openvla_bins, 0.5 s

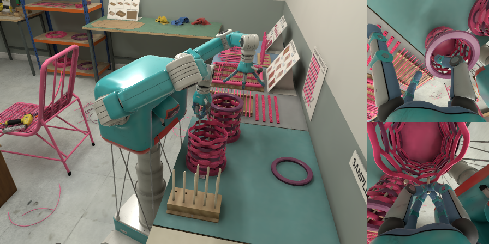R 78 -28 1276, -5 83 56, -83 -35 44, 2, tips 0 -6 122, 7 0 122, 0 9 122, -8 0 122. L 299 -185 1396, -1 84 54, -21 52 -83, 39, tips 0 26 123, 95 0 110, 0 -26 123, -95 0 109. Base. Camera 880, 2 -84 -54

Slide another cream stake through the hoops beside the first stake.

128 135 133 128 128 128 0 128 128 128 128 129 128 128 128 128 128 128 128 128 128 128 128 128 128 80 128 128 128 128 128 128 128 128 128 128 128 128 128 128 128
